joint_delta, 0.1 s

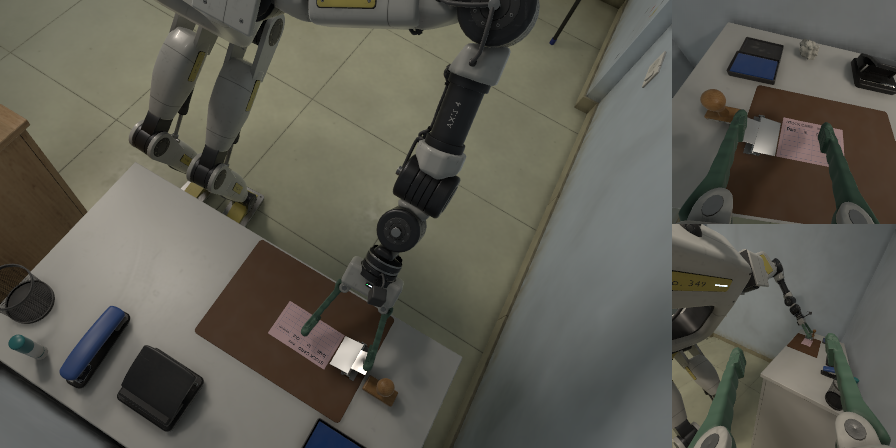R joints 96 50 -52 105 -47 57 -140, 483 -108 313, -37 93 -7, 85 37 37, 124. L joints 58 113 -77 112 9 -1 -83, 458 697 56, 74 2 -67, 4 -100 1, 112. Torso joints 386. Camera 673 699 961, -42 -13 -90, -50 86 11

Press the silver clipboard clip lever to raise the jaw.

R501498499498499499500500 L495476490483512491493500
